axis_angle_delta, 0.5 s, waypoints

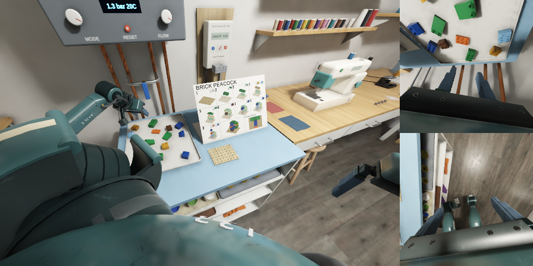R 394 -135 1009, 0 0 -100, 0 -100 0, 110. L 297 644 933, 50 34 -80, -57 82 0, 46. Base. Head 43 42. Camera 90 57 1299, 54 51 -67, 68 -73 0

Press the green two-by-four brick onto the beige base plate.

right position: 0.0 0.0 -0.1
left position: 4.7 4.9 -8.7; rotation: 0.34 -0.72 0.61 1.4
base: 0.0 0.0 0.0
head: -0.1 0.0
